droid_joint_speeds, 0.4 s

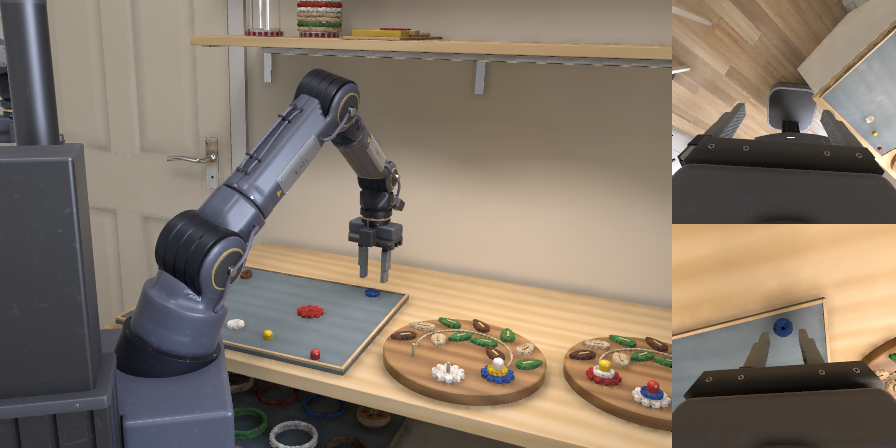R joints 47 33 1 78 -17 55 8, 391 -583 58, 0 0 -100, -71 -70 0, 42. L joints -31 19 -7 88 -16 81 28, 431 111 291, 0 0 -100, 0 -100 0, 110. Torso joints 492. Base. Camera -940 -178 582, 93 -22 -28, -23 -97 2

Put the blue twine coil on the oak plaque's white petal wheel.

[0.00, 0.02, -0.01, 0.01, 0.00, -0.03, 0.00, 0.62, 0.00, 0.00, 0.00, 0.00, 0.00, 0.00, 0.00, 0.00, 0.000, 0.000, 0.000, 0.000]
